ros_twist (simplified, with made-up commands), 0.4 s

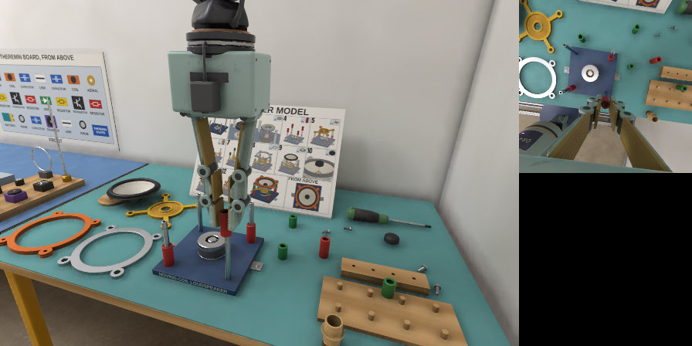R 469 -395 150, -1 0 -100, 0 -100 0, 19. Camera 95 -565 375, 89 27 -36, 30 -95 2

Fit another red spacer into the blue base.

twist: {linear: {x: 0.000, y: 0.000, z: -0.160}, angular: {x: 0.00, y: 0.00, z: 0.00}}
gripper: {position: 0.013}
